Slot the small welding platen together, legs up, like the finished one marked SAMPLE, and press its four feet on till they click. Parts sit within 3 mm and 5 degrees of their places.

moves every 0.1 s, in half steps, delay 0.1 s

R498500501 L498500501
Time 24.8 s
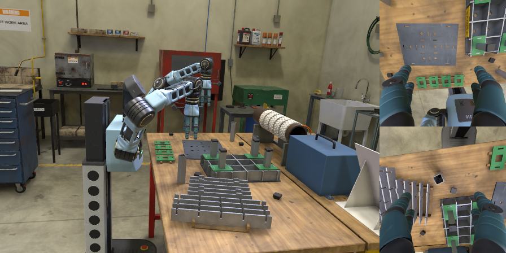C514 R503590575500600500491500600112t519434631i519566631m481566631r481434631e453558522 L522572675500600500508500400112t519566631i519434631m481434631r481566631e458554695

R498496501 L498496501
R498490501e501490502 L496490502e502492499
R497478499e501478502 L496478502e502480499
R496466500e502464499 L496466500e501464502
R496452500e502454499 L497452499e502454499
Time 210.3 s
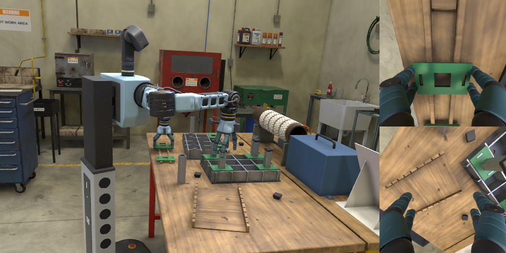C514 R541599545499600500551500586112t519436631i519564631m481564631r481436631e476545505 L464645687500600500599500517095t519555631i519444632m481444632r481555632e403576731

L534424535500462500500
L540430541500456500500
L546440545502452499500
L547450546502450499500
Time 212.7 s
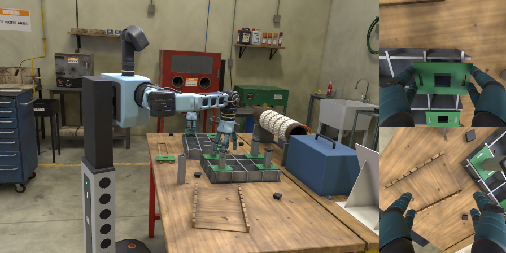C514 R541599545499600500551500586112t519436631i519564631m481564631r481436631e476545505 L505631726499600500491500600095t519555631i519444632m481444632r481555632e429571723

hold
hold
hold
L496498500
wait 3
L499506498
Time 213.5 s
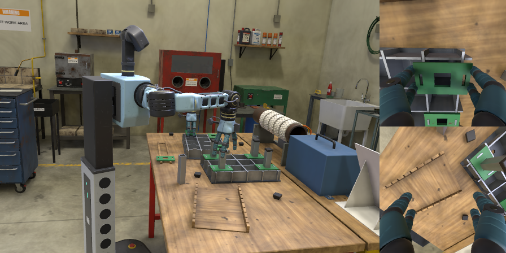C514 R541599545499600500551500586112t519436631i519564631m481564631r481436631e476545505 L505632726500600500491500600095t519555631i519444632m481444632r481555632e429572722

L502514499
L502518499
L500514500
L496508502
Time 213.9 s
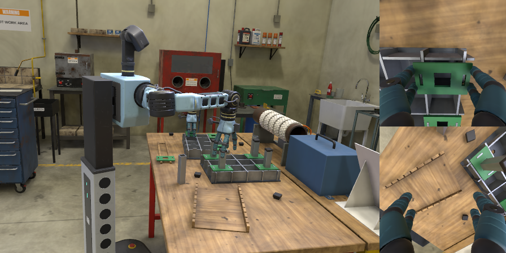C514 R541599545499600500551500586112t519436631i519564631m481564631r481436631e476545505 L506635726500600500491500600095t519555631i519444632m481444632r481555632e430572722

L495502504
hold
L496500506
L497500504
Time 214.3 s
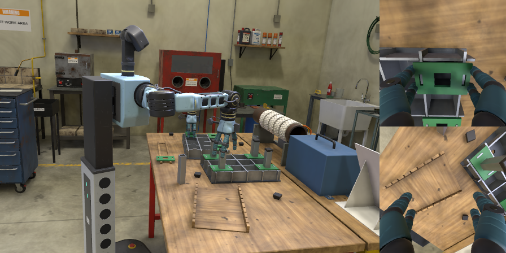C514 R541599545499600500551500586112t519436631i519564631m481564631r481436631e476545505 L506636726500600500491500600095t519555631i519444632m481444632r481555632e430573721

L497500504
L497502499
L496504497
L496506497
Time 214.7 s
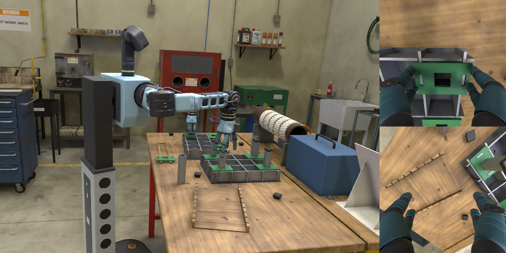C514 R541599545499600500551500586112t519436631i519564631m481564631r481436631e476545505 L506636726500600500491500600095t519555631i519444632m481444632r481555632e430573721

L497506499
hold
hold
L497500499
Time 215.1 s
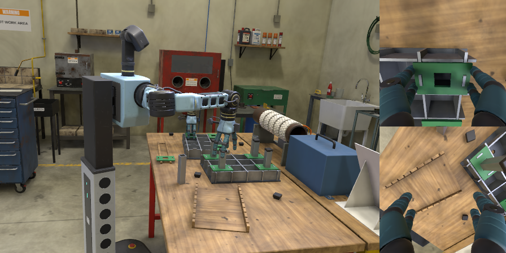C514 R541599545500600500551500586112t519436631i519564631m481564631r481436631e476545505 L506637726500600500491500600095t519555631i519444632m481444632r481555632e430573721

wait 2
Lt500482502i500527502m500527502r500474502
L497498499t499500500i500499500m500499500r500499500
Lt500502500i500498500m500498500r500502500
L497496499t500504500i500496500m500496500r500504500
L497482499t500508500i500494500m500494500r500507500
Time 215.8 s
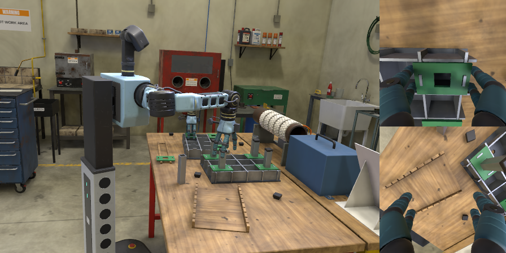C514 R541599545499600500551500586112t519436631i519564631m481564631r481436631e476545505 L506637726500600500491500600102t518558631i519440631m481440631r481558631e430573721

L495466498499502498500t500508500i500494500m500494500r500508500
L491444486499508498500t500504500i500497500m500497500r500504500
L483430470500516500500
L475440443500528500500
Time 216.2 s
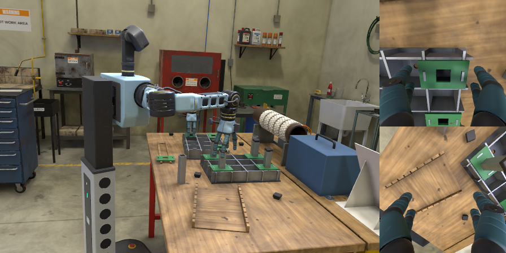C514 R541599545499600500551500586112t519436631i519564631m481564631r481436631e476545505 L506631725501600500493500600112t518565631i519435631m481435631r481565631e429572722

L465458423501538502500e479488517
L460480408498546501500e480494514
L458492403498550501500
L457498401498550501500
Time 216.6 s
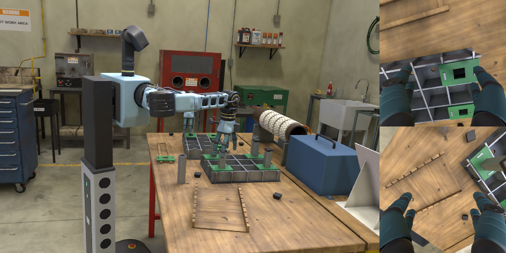C514 R541599545499600500551500586112t519436631i519564631m481564631r481436631e476545505 L501624713501600501513499599112t518564631i519436631m481435631r481564632e425569725

L456500399499550503500
L456500399499550503500
L456500399499550503500
L457502401498550501500
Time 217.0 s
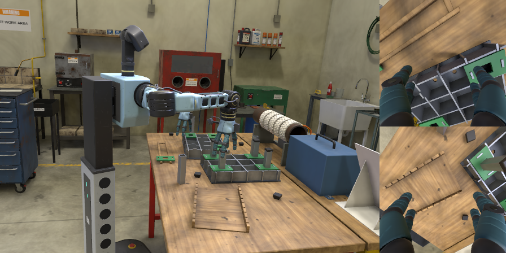C514 R541599545499600500551500586112t519436631i519564631m481564631r481436631e476545505 L495624697501600501540499592112t518564631i519436631m481435631r481564632e423570726

L457502401498550501500
L457500401498550501500
L458500398498550501500
L459502400498550501500
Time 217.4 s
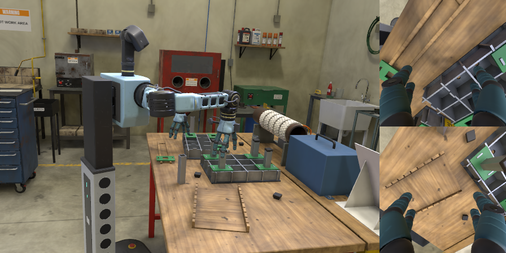C514 R541599545499600500551500586112t519436631i519564631m481564631r481436631e476545505 L488625681501600501563499577112t518564631i519436631m481435631r481564632e425571725

L457504401498550501500
L457508401498550501500
L457510401498550501500
L457514401498550501500
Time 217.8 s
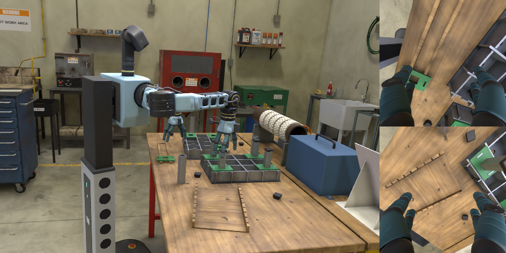C514 R541599545499600500551500586112t519436631i519564631m481564631r481436631e476545505 L482625665500600500582499557112t518564631i519436631m481435631r481564632e429573722

L458518403500550500500i500499500r500501500
L459524404500548500500
L461530410500546500500
L467538427498536501500
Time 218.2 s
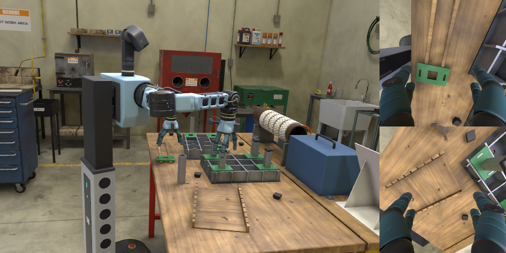C514 R541599545499600500551500586112t519436631i519564631m481564631r481436631e476545505 L475629649500600501595500532112t518564631i519435631m481435631r481565631e435576716

L473544444498528501500
L484544466498518501500
L489538481
L494524492
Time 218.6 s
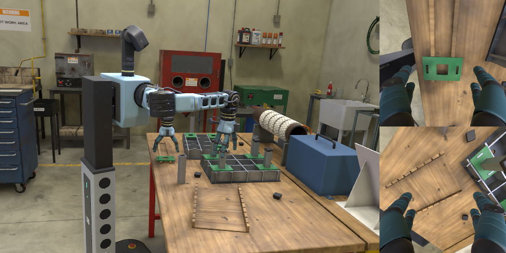C514 R541599545499600500551500586112t519436631i519564631m481564631r481436631e476545505 L472636640500600500599500517112t518564631i519435631m481435631r481565632e439579710

hold
L497504499
hold
hold
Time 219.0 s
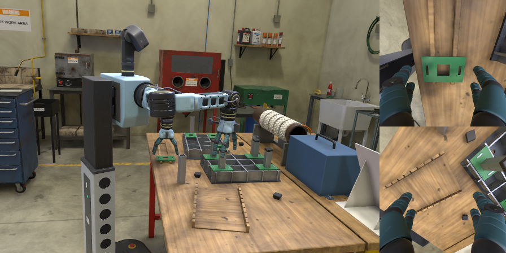C514 R541599545499600500551500586112t519436631i519564631m481564631r481436631e476545505 L471638639500600500599500516112t518564631i519435631m481435631r481565632e439580709

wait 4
L498512501
L499528503
L499540503501502497500
L499542503t500495500i500505500m500505500r500496500
